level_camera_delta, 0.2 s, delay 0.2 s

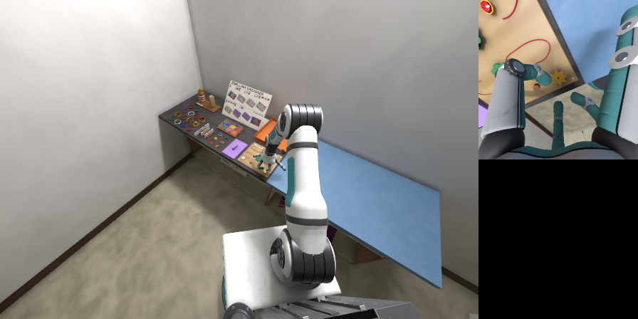R 182 864 623, -1 100 0, -51 0 -86, 43, tips 0 -30 133, 112 -36 130, 17 24 132, -17 24 132, -110 -36 132. Camera 916, 0 78 62, 100 0 0

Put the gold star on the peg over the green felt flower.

R500503500500500500501t500500499i500500500m500500500r500500500l498500498
